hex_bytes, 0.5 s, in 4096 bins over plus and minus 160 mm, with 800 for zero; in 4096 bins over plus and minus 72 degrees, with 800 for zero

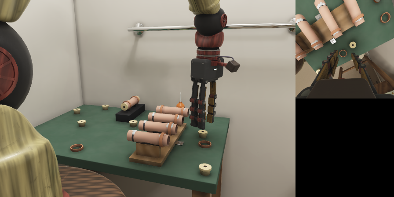R 163 255 713, -1 100 2, 74 0 67, 49. Camera 336, -1 26 97, 100 2 0

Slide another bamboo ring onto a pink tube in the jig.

7747C194580484684FA0A
